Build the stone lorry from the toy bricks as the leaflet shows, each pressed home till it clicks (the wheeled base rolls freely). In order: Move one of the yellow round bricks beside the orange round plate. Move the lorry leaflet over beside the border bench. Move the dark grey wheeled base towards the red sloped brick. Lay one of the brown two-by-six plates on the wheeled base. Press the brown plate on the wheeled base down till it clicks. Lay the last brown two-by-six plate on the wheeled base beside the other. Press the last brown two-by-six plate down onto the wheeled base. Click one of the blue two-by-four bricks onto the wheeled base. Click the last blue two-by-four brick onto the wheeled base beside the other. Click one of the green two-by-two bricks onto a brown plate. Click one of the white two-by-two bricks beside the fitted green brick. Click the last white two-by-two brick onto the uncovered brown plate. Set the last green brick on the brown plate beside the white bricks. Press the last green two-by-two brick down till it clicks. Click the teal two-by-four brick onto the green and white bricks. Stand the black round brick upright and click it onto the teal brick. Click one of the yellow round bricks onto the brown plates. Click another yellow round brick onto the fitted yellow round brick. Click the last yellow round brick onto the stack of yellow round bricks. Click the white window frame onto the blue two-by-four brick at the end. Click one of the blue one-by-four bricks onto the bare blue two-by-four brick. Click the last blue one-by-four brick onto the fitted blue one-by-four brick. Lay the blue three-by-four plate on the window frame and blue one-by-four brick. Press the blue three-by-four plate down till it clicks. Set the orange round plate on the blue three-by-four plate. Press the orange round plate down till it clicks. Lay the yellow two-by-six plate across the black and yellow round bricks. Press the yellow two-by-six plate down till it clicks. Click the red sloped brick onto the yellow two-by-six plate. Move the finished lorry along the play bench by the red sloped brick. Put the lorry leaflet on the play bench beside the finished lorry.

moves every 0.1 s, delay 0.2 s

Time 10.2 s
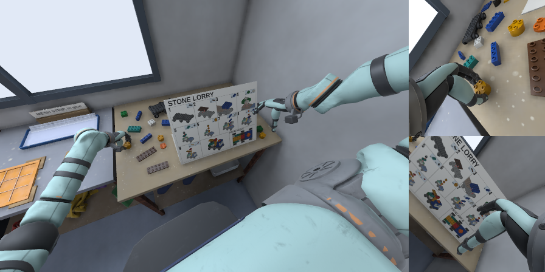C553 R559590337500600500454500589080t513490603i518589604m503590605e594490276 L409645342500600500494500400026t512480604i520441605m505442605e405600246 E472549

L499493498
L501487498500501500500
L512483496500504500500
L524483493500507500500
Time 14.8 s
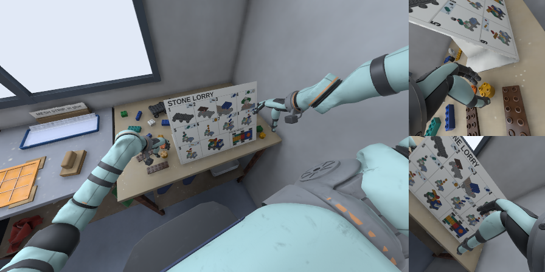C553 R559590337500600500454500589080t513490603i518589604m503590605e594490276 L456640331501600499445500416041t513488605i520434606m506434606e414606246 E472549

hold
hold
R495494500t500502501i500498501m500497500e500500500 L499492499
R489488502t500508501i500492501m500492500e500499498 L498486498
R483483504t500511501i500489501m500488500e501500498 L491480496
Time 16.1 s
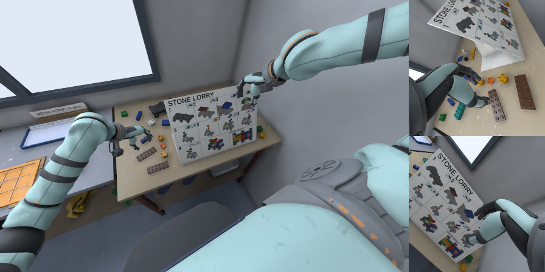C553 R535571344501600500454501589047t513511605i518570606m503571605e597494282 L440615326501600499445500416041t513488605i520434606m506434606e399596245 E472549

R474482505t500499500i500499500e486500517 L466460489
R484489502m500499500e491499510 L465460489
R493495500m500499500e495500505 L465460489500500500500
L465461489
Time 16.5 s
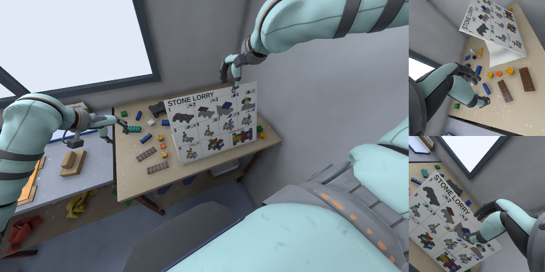C553 R522562348501600499454501589044t513512605i518569605m504569605e594497292 L427600323501600499445500416041t513488605i520434606m506434606e388585242 E472549

L465462489
L464463490
L463463489
L463463489e491476494
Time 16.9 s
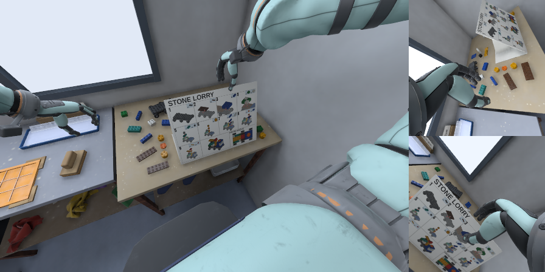C553 R519560349500600500454500589045t513511605i518568606m504568605e593497293 L409581318501600500445500416041t513488605i520434606m506434606e380573238 E472549

L462464489501500501500e493477496
L464465489e493475496
L467467489e495475498
L472471491
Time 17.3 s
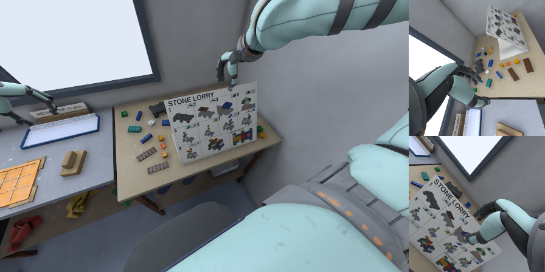C553 R519560349500600500454500589045t513511605i518568606m504568605e593497293 L395567314501600500445501416041t513488605i520434606m506434606e375562235 E472549

R501498499 L481480494
L489488496
hold
hold
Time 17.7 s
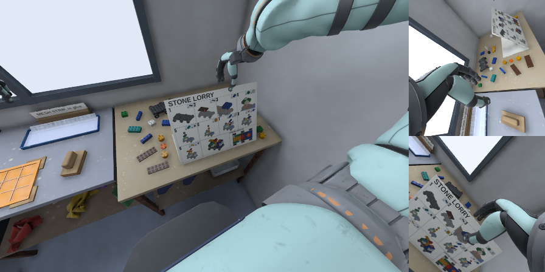C553 R519560349500600500454500589045t513511605i518568606m504568605e593497293 L380554310501600500445501416041t513488605i520434606m506434606e374553234 E472549

L501499499
hold
R501498498
R502497498
hold
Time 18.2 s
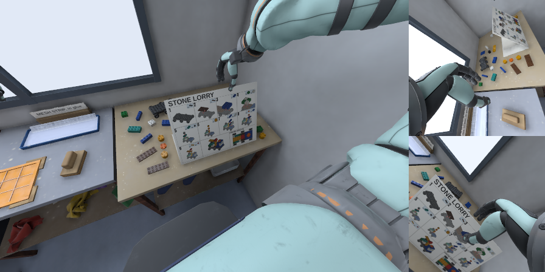C553 R519560349500600500454500589045t513511605i518568606m504568605e593497293 L379553310500600500445500416041t513488605i520434606m506434606e374551234 E472549

hold
L501499499
B500505506
B500517520
B499532537
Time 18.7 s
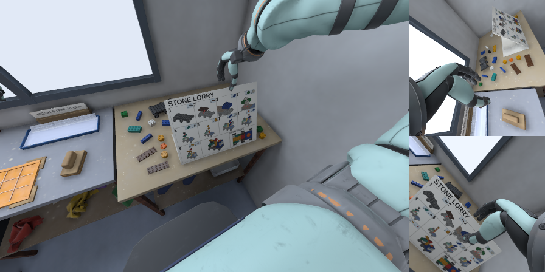C553 R519560349500600500454500589045t513511605i518568606m504568605e593497293 L379553310500600500445500416041t513488605i520434606m506434606e374552234 E472549

R492496494 B497543551
B497549559
B497549558
B498541549
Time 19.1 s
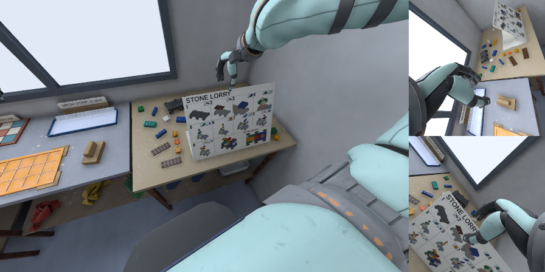C553 R518560348499600499454500589045t513511605i518568606m504568605e590496291 L377553309500600500445500416041t513488605i520434606m506434606e371552231 E472549

B499528534
R512501503500500501500 B499512515
hold
hold
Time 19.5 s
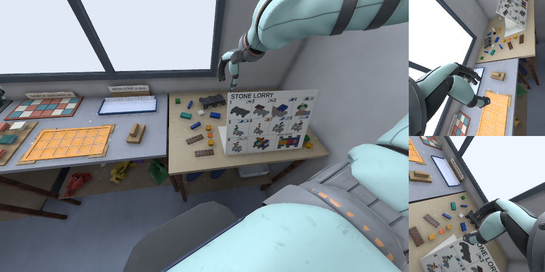C553 R520559349501600500454500589045t513511605i518568606m504568605e597498295 L380554310501600501445502416041t513488605i520434606m506434606e376552234 E473549

hold
hold
hold
hold
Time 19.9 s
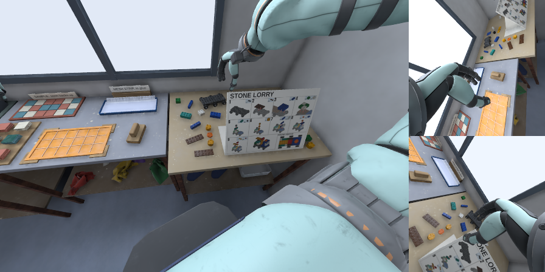C553 R519560349499600500454500589045t513511605i518568606m504568605e591497292 L379552310500600500445500416041t513488605i520434606m506434606e372552233 E472549

hold
hold
hold
hold
